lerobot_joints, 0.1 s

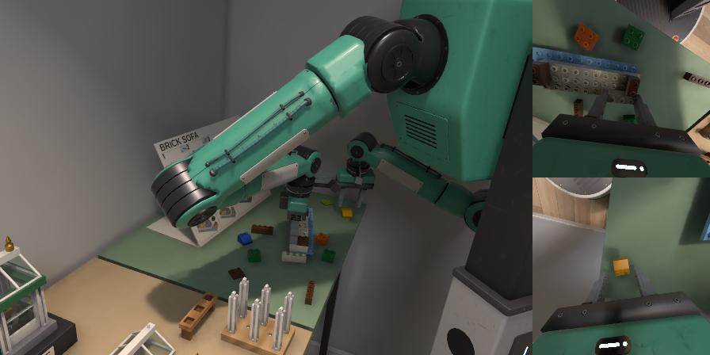R joints 7 0 -37 103 -6 -103 56, 456 -31 54, 19 -8 -98, 35 94 -1, 50. L joints 7 53 -52 130 35 -87 125, 306 241 66, 2 -1 -100, -89 45 -2, 48. Torso joints 793. Base. Camera -522 694 608, 85 -37 -38, -37 -93 7
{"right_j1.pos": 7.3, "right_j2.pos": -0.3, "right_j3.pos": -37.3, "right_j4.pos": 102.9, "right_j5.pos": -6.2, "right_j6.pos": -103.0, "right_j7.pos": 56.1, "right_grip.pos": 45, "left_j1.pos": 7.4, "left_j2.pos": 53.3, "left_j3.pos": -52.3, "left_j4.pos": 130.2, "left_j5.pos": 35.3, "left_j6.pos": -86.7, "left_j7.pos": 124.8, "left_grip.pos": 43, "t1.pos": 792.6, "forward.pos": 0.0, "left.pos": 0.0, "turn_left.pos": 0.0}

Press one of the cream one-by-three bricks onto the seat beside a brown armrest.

{"right_j1.pos": 7.4, "right_j2.pos": -0.4, "right_j3.pos": -37.4, "right_j4.pos": 102.9, "right_j5.pos": -6.3, "right_j6.pos": -103.2, "right_j7.pos": 56.1, "right_grip.pos": 45, "left_j1.pos": 7.1, "left_j2.pos": 53.0, "left_j3.pos": -52.9, "left_j4.pos": 128.9, "left_j5.pos": 35.4, "left_j6.pos": -86.4, "left_j7.pos": 124.2, "left_grip.pos": 31, "t1.pos": 791.4, "forward.pos": -0.1, "left.pos": 0.0, "turn_left.pos": 0.0}
